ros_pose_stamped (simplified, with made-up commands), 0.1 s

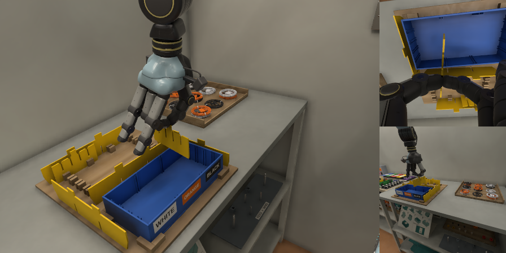R 618 109 1032, 13 -1 -99, 4 100 0, 0, tips 0 -11 158, 30 105 172, 0 7 161, -30 105 172. Base. Camera 180 476 1339, 62 -62 -49, -73 -68 -5
pose: {position: {x: 0.6178, y: 0.1086, z: 1.0317}, orientation: {x: 0.019, y: 0.998, z: -0.002, w: 0.065}}
gripper: {position: 0.0000}
thumb: {thumb_x: 0.0000, thumb_y: -0.0114, thumb_z: 0.1584}
index: {index_x: 0.0303, index_y: 0.1055, index_z: 0.1719}
middle: {middle_x: 0.0000, middle_y: 0.0073, middle_z: 0.1607}
ring: {ring_x: -0.0303, ring_y: 0.1055, ring_z: 0.1719}
base: {forward: 0.0000, left: 0.0000, turn_left: 0.000}

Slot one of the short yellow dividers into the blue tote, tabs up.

pose: {position: {x: 0.5955, y: 0.1091, z: 1.0254}, orientation: {x: -0.045, y: 0.997, z: 0.003, w: 0.060}}
gripper: {position: 0.0002}
thumb: {thumb_x: 0.0000, thumb_y: 0.0051, thumb_z: 0.1459}
index: {index_x: 0.0303, index_y: 0.1097, index_z: 0.1689}
middle: {middle_x: 0.0000, middle_y: -0.0192, middle_z: 0.1397}
ring: {ring_x: -0.0303, ring_y: 0.1088, ring_z: 0.1696}
